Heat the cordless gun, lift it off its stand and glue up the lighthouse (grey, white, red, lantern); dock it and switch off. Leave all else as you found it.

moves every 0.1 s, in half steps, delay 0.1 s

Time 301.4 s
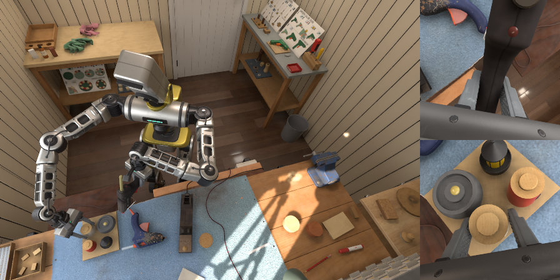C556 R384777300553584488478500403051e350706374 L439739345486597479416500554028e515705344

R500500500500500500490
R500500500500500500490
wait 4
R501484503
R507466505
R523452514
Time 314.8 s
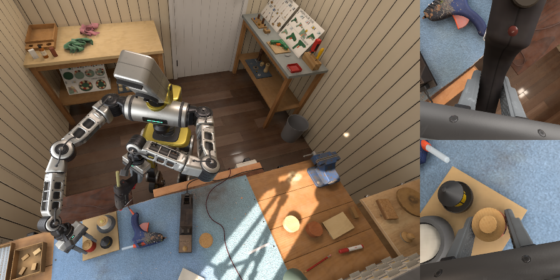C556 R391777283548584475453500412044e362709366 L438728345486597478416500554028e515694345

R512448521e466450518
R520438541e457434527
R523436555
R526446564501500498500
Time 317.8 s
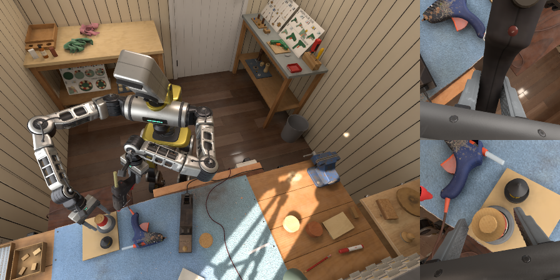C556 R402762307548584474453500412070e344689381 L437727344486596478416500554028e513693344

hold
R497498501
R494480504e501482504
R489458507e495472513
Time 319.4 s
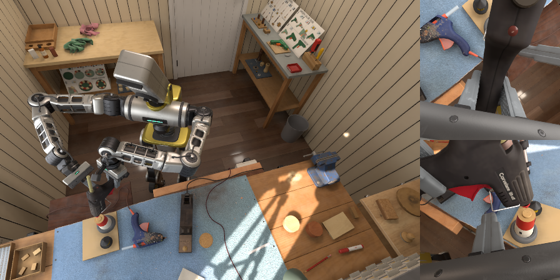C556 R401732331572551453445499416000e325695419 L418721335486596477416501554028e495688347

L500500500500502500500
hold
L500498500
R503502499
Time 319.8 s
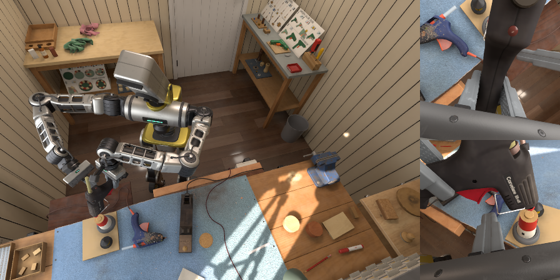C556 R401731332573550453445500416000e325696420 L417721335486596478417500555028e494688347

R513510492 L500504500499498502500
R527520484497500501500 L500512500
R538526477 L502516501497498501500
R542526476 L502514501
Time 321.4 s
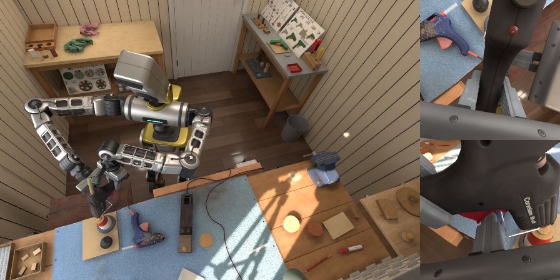C556 R413737327572550452445499417000e329691407 L418725335487597477416501554028e495690346

R506494506e503496499
R506494506e499498502
R508494507e500498500
R508494507e499496502
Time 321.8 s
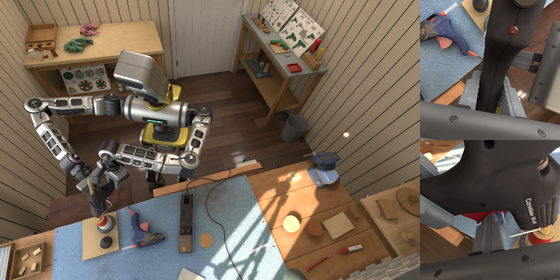C556 R413736327572550452445499417000e329690407 L418724335487597477416501554028e495690346

R508494507e499496502
R508494507e499498502
R507492509
hold
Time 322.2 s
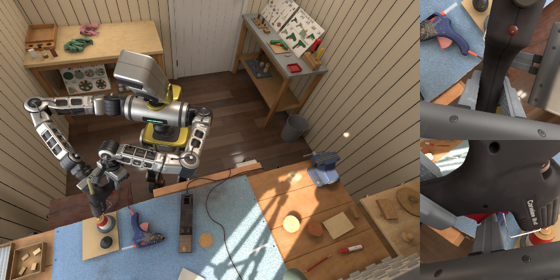C556 R414736328572550452445499417000e329690407 L418724336487597478416501554028e495690346

R508492507
R508492507e497508503 L495502496
R508492507e497508503
R506492508e499500504
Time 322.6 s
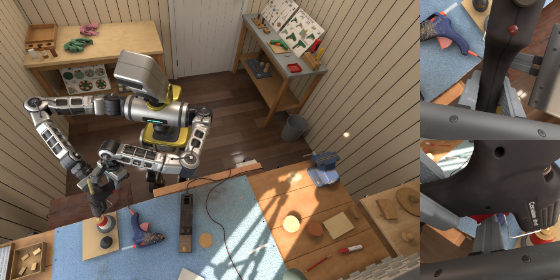C556 R414735328572550452445499417000e329690408 L418724336487597478416501554028e495690346

hold
hold
hold
R503506497
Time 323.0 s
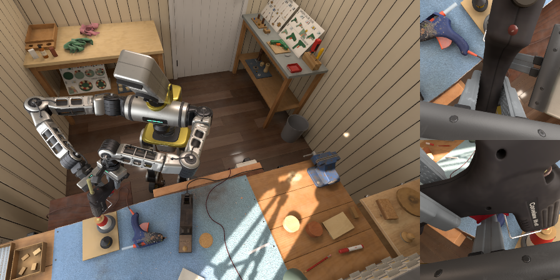C556 R414735328572550452445499417000e329690408 L418724336487597478416501554028e495690346

R494512492
R473500503
R456482517 L497496501
R462480512503500503500 L503482503
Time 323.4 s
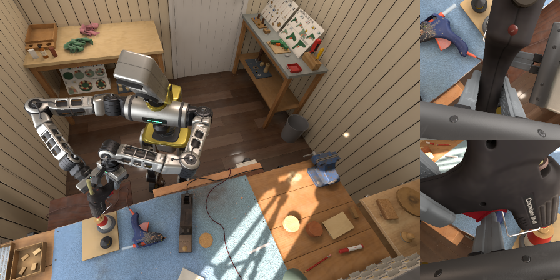C556 R411736328572550452445499416000e328693409 L417725335485596477416500554028e495690346

R475490500506500506500 L511470504
R480496491508500507500 L537470515
R482500485509498510540 L562478530
R493512466514500515540 L574484536e570480499
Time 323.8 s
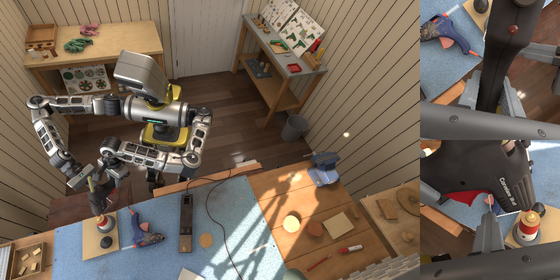C556 R404733328570555454445501416000e327693414 L421720337486596477416500554028e498688346

R501526441519502524540 L574488536e576468505
R505532432522502527527 L560492527e559480506
R506530434522504527500 L540496520e537494504
R505530438522506529500 L519498511
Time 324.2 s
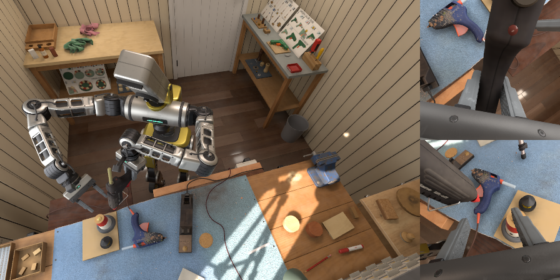C556 R404738317561571463445504417066e334686398 L436717344485596476416500554028e513684346

R503530442521506531500 L505496504
R504528444520506528500e579472424
R506526447520506528500e584482430
R505526449519506530500
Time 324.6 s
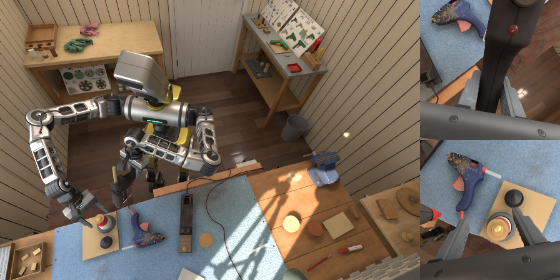C556 R404745304542587475440506420066e349679380 L439717345486596477416500554028e515684346

R504530451517508531500
R501530454515508531500e584528442
R501528460515508529500
R500524470512508525500
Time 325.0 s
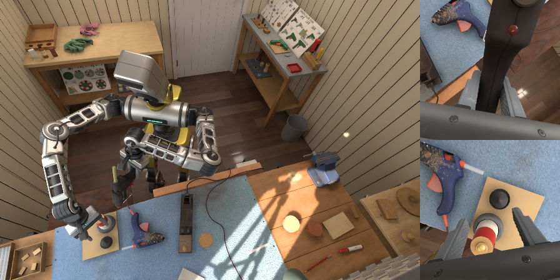C556 R405751293520597487435503424066e368681366 L439717345486596477416500554028e515684346

R501516479506504519500
R499508491503502510500
R499502497
hold
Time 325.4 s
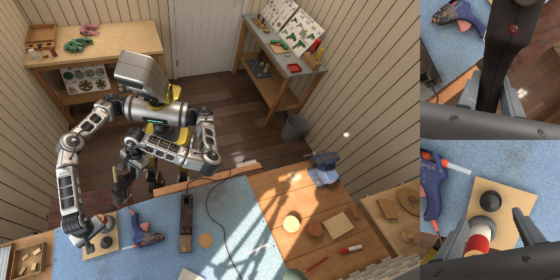C556 R405755289506600494432500426066e381687360 L439717345486596477416500554028e515684346

hold
R502520501
R503540499
R501550498
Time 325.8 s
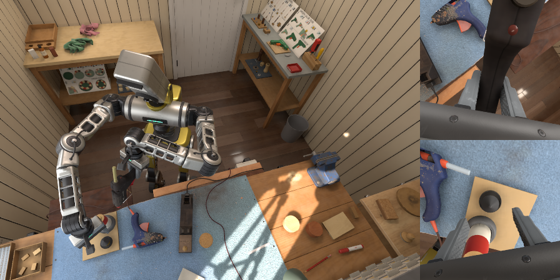C556 R405756288506600494432500426066e381688359 L439717345486596477416500554028e515684346

R501550498
R503550499
R503546499
R501540498
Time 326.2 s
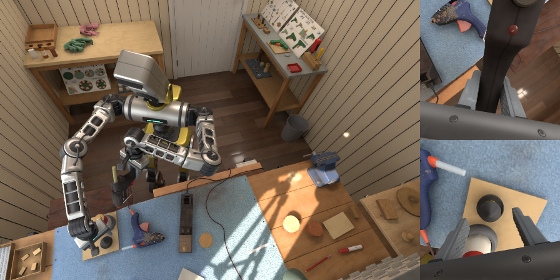C556 R406768288506600494432500426066e382694358 L439717345486596477416500554028e515684346

R501532498
R502520501
hold
hold
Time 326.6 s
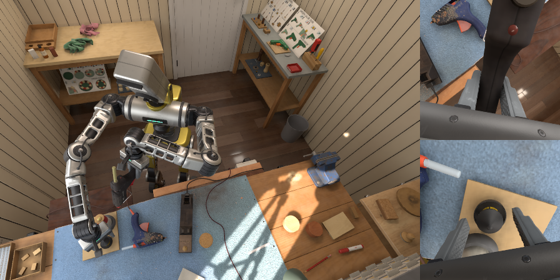C556 R406775288506600494432500426066e383699357 L439717345486596477416500554028e515684346

R500498500500502500460
R500498500500500500460
R500500500500500500460
R500500500500500500490
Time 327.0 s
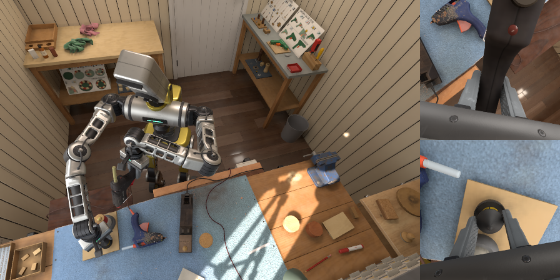C556 R406775288506600494432500427036e383698357 L439717345486596477416500554028e515684346

R500500500500500500490
R500500500500500500490
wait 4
R501476503
R501450504
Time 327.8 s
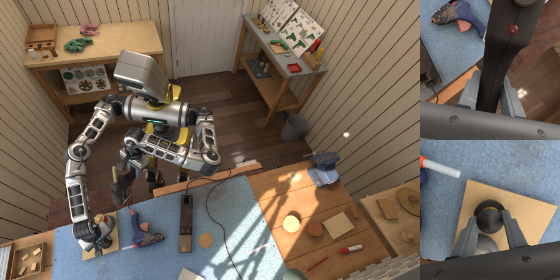C556 R406774288506600494432500427036e383699357 L439717345486596477416500554028e515684346

R498422512
R495404521501500498500
R494396530
R491404537
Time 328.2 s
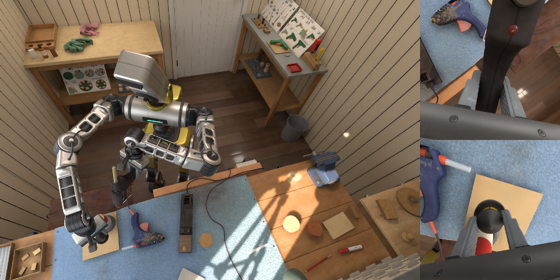C556 R405756291507600493432500427036e378688360 L439717345486596477416500554028e515684346

R484426554
R476452570
R475482565
R481506548e452498528
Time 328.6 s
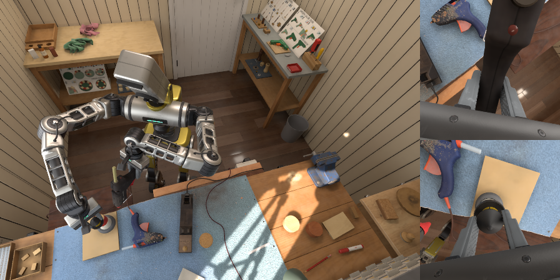C556 R402742304507600493432500427036e367674369 L439717345486596477416500554028e515684346

R491512525e473510512
R497506508
R499500502
hold
R500502500
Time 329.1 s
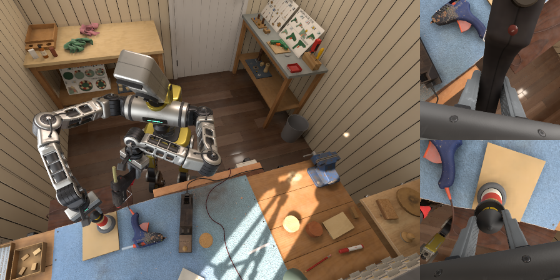C556 R400743309507600494432500427036e360674373 L439717345486596477416500554028e515684346

R499512497
R499520497
R499522497499500502500
R501520498
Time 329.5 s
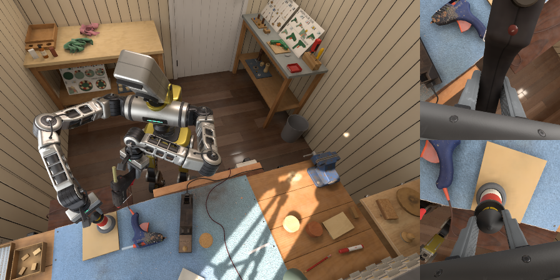C556 R400746308507600494432500427036e360675373 L439717345486596477416500554028e515684346

R500516500
R500514500
hold
hold
